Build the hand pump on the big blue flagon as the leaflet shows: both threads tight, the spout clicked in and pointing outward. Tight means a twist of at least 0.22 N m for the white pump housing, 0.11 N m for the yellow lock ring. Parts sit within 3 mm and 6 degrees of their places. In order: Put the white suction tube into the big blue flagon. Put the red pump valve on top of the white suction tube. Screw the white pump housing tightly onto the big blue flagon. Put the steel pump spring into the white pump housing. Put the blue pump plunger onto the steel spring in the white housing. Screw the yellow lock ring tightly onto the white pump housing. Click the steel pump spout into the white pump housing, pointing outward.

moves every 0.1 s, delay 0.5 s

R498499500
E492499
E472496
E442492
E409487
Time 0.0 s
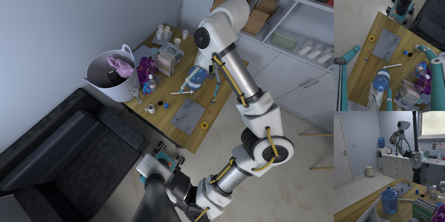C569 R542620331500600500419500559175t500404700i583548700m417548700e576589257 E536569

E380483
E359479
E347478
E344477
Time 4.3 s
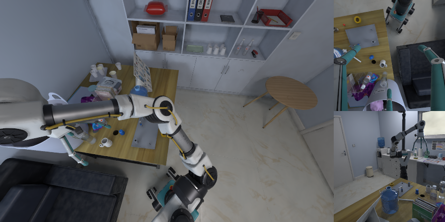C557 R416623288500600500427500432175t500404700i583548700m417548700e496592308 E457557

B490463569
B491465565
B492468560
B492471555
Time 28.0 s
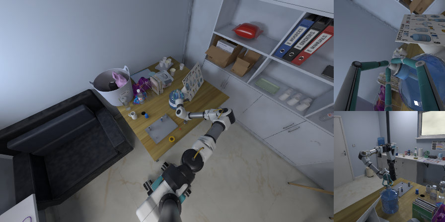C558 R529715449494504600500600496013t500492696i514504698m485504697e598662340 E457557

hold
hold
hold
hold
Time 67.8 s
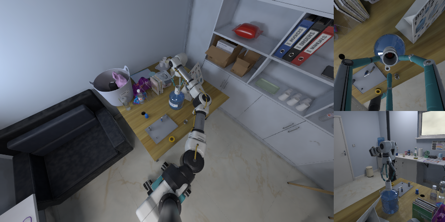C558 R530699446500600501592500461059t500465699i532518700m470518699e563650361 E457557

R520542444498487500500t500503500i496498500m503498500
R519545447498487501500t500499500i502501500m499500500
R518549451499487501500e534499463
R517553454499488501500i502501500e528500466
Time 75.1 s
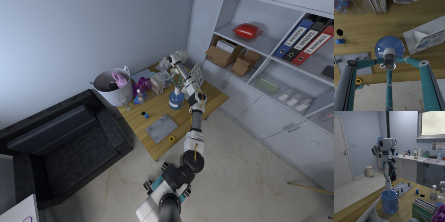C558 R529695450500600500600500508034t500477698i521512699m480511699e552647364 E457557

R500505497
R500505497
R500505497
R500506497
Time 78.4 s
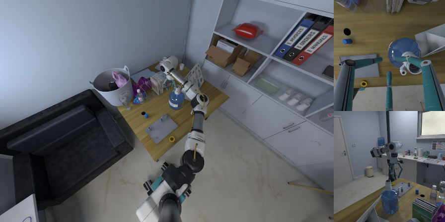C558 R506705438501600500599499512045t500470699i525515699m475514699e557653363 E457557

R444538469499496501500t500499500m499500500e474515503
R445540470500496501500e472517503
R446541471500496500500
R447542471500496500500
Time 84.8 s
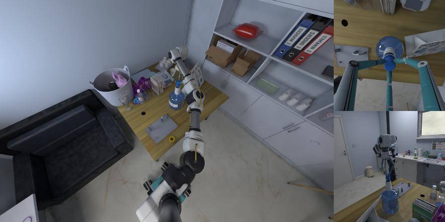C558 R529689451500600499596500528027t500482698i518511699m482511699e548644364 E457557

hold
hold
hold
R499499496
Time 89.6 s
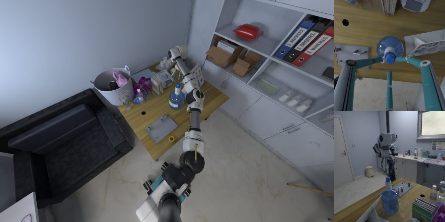C558 R529685451501600500596499528043t500471700i524514699m476514699e548642365 E457557

B451456542
B450455543
B449455543
B450455543
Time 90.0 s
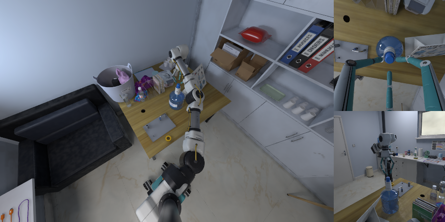C558 R530685451500600500596500528043t500471700i524514699m476514699e548642365 E457557

B452457541
B456460538
B460464534
B465469530
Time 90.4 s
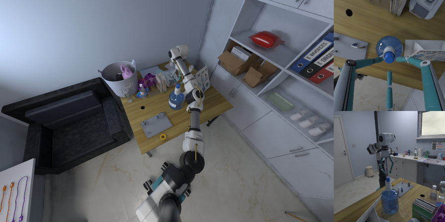C558 R529685451500600500596500528043t500471700i524514699m476514699e547642365 E457557

B472476524
B479482518
B486488512
hold
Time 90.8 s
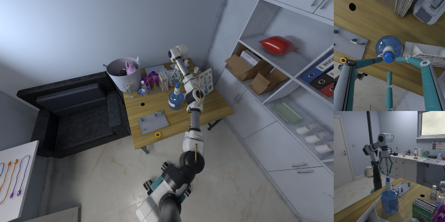C558 R529685451500600500596500528043t500471700i524514699m476514699e545642364 E457557

hold
R498499495
R499499494
hold
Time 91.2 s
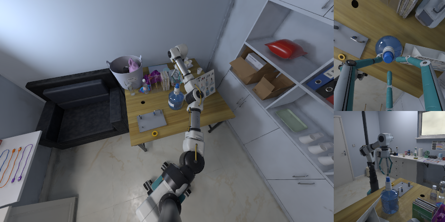C558 R527685450500600500596500528043t500471700i524514699m476514699e546642363 E457557

hold
hold
hold
R500499497
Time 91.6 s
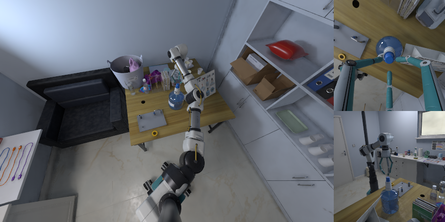C558 R528685450501600500596499528043t500472700i524514699m476514699e547642363 E457557

hold
hold
R500498497
R500498496t500499500i501501500m499500501
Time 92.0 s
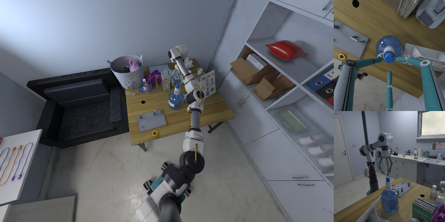C558 R529685450500600500596500528043t500472700i524514699m476514699e548642364 E457557

R497492492500498500500
R493486486500495500500t500498500i502501500m498501500
R486489475500492500500t500498500i502501500m498501500
R479499463500489500500i502501500
R473513453500484500500t500497500i503502500m497502500
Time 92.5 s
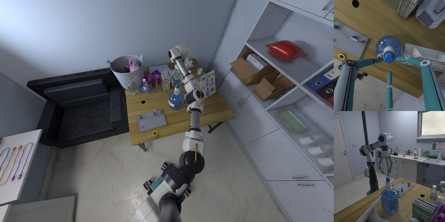C558 R529685450500600500596500528044t500471700i524514699m476515699e547642364 E457557

R469524446500479501500
R466533442499475501500t500496500i504502500m496502500e540521487
R465539440499471501500e534516488
R464542441498469501500t500496500i504502500m496502500e527512489
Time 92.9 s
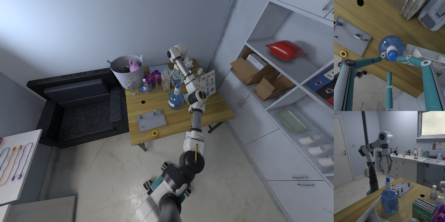C558 R524683444501600500593499536049t500469700i526515699m474516700e555645363 E457557

R465544442498467501500t500497500
R465545444499465501500t500496500i504502500m496502500
R466546445499464501500t500497500
R467548445499464501500t500496500i504502500m496502500
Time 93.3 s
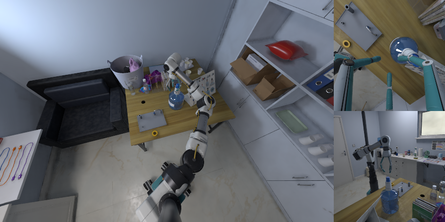C558 R513693425501600501579498561058t500465700i530518699m470518700e570653359 E457557

R468548446499464500500t500496500i503502500
R468549447499464500500
R468549448499464501500t500499500
R468550448499465501500
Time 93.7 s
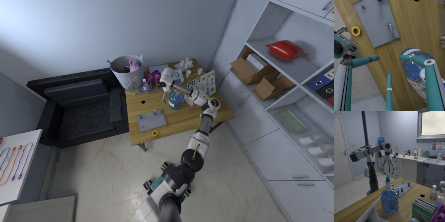C558 R501709405500600501547499588067t500460700i535520699m466520700e576656356 E457557

R469551449499467501500
R469552449499469500500e484517506
R470553451500471500500
R471554452500474501500
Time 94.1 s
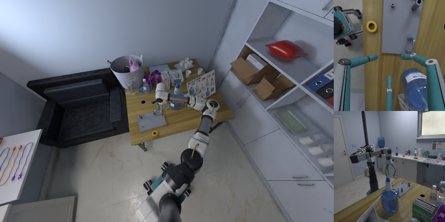C558 R490727387501600501504499600073t500457700i537521699m463521700e576661356 E457557

R473555455500477501500
R479551463500483501500
R486543476500489501500
R494529487500494501500
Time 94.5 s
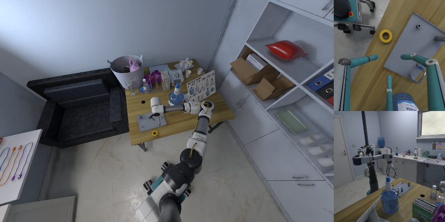C558 R479746369501600500465500594073t500457700i537522699m463521700e569668359 E457557

R498515495
hold
R500500499500500500500
hold
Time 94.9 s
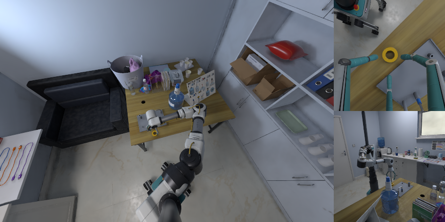C558 R471765356500600500444500583073t500457700i537522699m463521700e561677360 E457557

hold
R500507500
R500515501
R500522500e498506499
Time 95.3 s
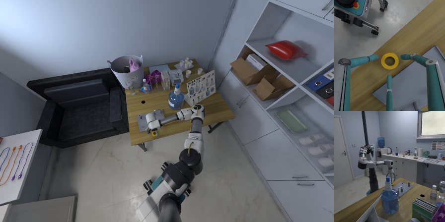C558 R470769355500600500442500582073t500457700i537522699m463521700e560679360 E457557

R500521500t500503500i498499500m503499500e497506499
R499514499t500509500i493496500m507496500e498503500
Rt500512500i490494500m510494500
Rt500501500i499499500m501499500
Rt500506498i492495498m508495498
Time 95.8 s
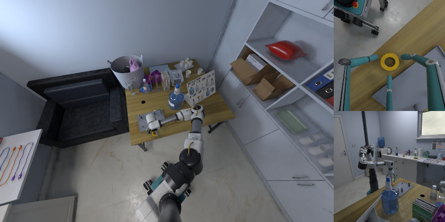C558 R470774356500600500442500582073t500457700i537522699m463521700e560681359 E457557

Rt500515496i482490495m519489495
Rt500524494i471484491m529484491
Rm529484491
Ri472483491
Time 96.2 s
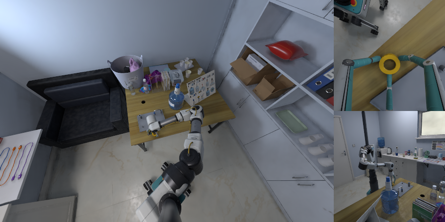C558 R470778356500600500442500582056t500466700i531518700m470517700e559682359 E457557

Rm528483491
R501498500i471484491
R501498501
hold
R500499500
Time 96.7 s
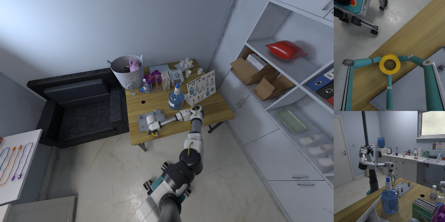C558 R470778356500600500442500582053t500469699i529517699m472517699e559682360 E457557

hold
hold
hold
R501487501500498499500
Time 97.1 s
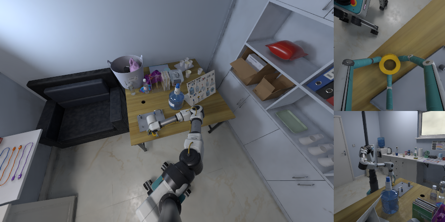C558 R471777356500600500442500582053t500469699i529517699m472517699e559681359 E457557

R504475505500494499500
R510459517500488500500
R518450527500482500500
R523444536500475500500
R526443540500470500500t500520495m529484491
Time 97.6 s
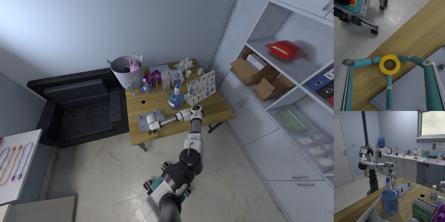C558 R471777357500600500442500582053t500469699i529517699m471517699e559681359 E457557

R527443543500467500500
R528444544500464499500
R529445544501461499500
R529446545501459499500
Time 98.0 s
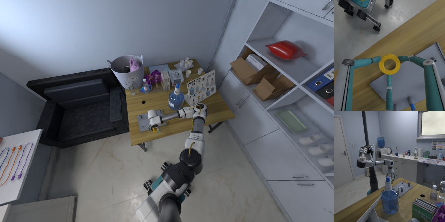C558 R476761365500600500427500568053t500469699i529517699m471517699e566673359 E457557

R529447545500458500500e512483495
R529448546500456499500e507484497
R529448546501455499500e503486499
R530449547501455499500e499488501
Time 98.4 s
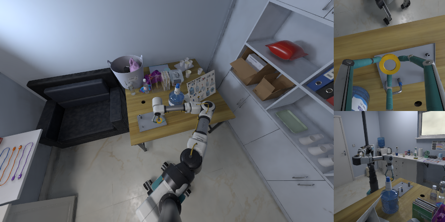C558 R485741381500600500405500531053t500469698i529517699m472517699e574664357 E457557

R530449547501456500500
R531450548500456500500
R531451548501457499500
R531452549501459499500
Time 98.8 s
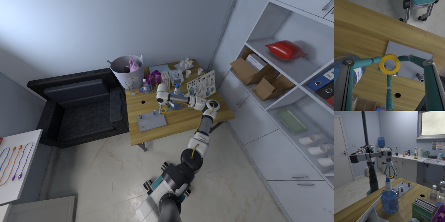C558 R496723399499600500402500478053t500469698i529517699m472517699e577659356 E457557

R531454549501461499500
R532455550501463499500
R533459551501466499500i470485491m529485490
R532464551501470499500
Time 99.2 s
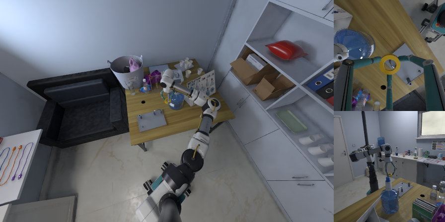C558 R507706416499600499427499431053t500469698i529517699m472517699e574655357 E457557

R529477546502476499500e453468510
R525490539502481499500
R519504525503488499500
R511514512502493499500
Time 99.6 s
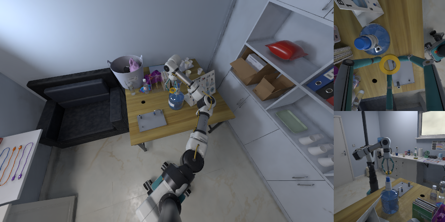C558 R516692432499600499461499408053t500469698i529517699m472517699e567651360 E457557

R504515503
hold
hold
R500499497
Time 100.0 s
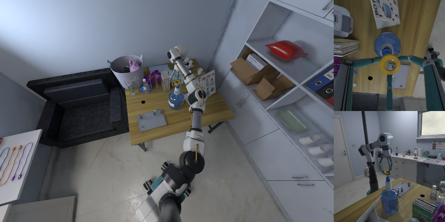C558 R526685449498600498489498401053t500469698i529517699m472517699e551642363 E457557

R500499497501500500500
hold
hold
R499505496
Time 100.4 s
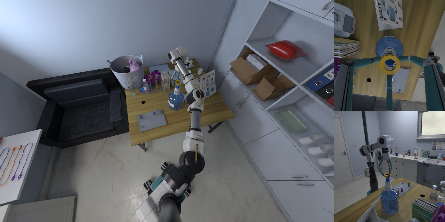C558 R528689451499600499493499400053t500469698i529517699m472517699e548642364 E457557

R499512495
R499517495
R500519496
R500518496i470486491
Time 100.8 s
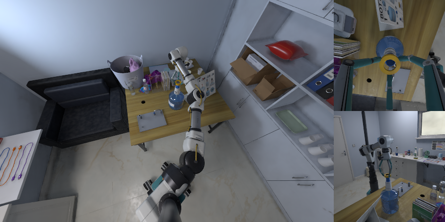C558 R528690451499600500493500400053t500469698i529517699m472517699e549642364 E457557

R499519497
R500518497
R500516497
R500510497
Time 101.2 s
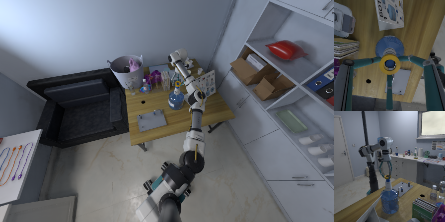C558 R528695451499600500493500400053t500469698i529517699m472517699e552646363 E457557

hold
hold
hold
R500501497500523500500
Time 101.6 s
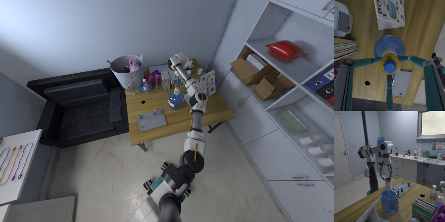C558 R528701451500600500493500400053t500469698i529518699m472517699e554648363 E457557

R500501497500546500500
R501501497500562500500e496501502
R501500497500566500500
R501500497500567500500
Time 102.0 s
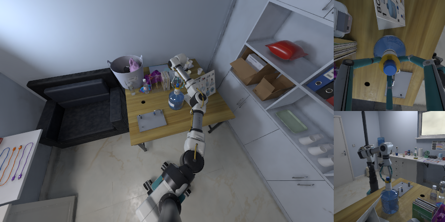C558 R528703451499600500493500400052t500469698i529517699m472517699e555650363 E457557

R501500496500567500500
R501500496500568500500e497501502
R501500496500568500500e498499501
R501500496499568500500
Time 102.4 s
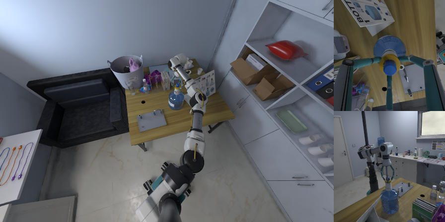C558 R528703451500600500435500424052t500469698i529517699m471517699e555650363 E457557

R501500496499567500500
R500500496499567500500
R500500495500568500500
R500500495500568500500
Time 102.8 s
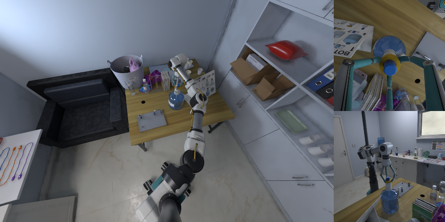C558 R528703451499600500400499496053t500469698i528518699m471517699e555650363 E457557

R500500496499567500500t500518496m530485490e496501500
R499499496499567500500e494500502
R499499496499568500500e495501501
R499499496499568500500e493502503
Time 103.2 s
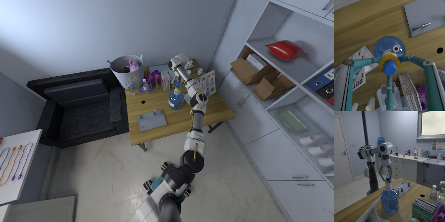C558 R529703450499600500429499571053t500469698i529518699m471517699e556651363 E457557

R499499497499567500500e493501501
R499499497499567500500
R499499497499567500500
R499499497499567500500
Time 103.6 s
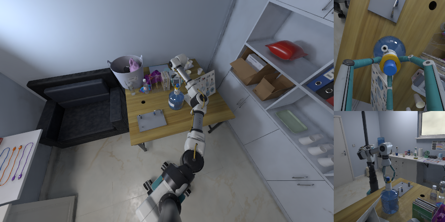C558 R528703450499600500504500600053t500470698i529518699m471518699e556652363 E457557

R499499497499567500500
R499499497499567500500e492499502
R499499497499567500500
R500499497500567500500
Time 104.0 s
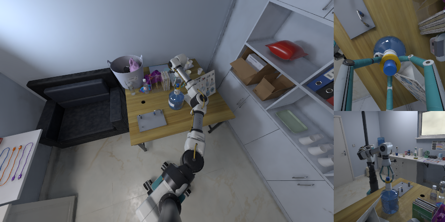C558 R528703450499600500569500572053t500469698i529518699m472518699e556652363 E457557

R500499497500563500500t500514497i476490494m522488494
R500498497500544500500t500505499i492497498m508496498
Rt500500499i500501500m500501500
Rt500499500i501501500m499501500
